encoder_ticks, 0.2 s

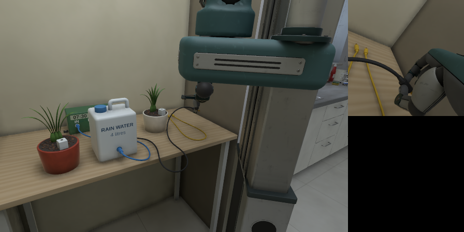R joints 83 76 115 -67 6, 136 -475 109, 10 -31 -94, 3 -95 32, 2, tips 18 34 106, 18 57 109, 7 45 63. Torso joints 894. Base. Camera 86 575 466, 14 -92 -35, -98 -17 4
2993,2914,3358,1286,2116,2,18,34,106,18,57,109,7,45,63,894,0,0,2048

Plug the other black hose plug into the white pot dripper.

2979,2926,3386,1212,2225,0,20,52,96,23,36,94,7,45,63,894,0,0,2048
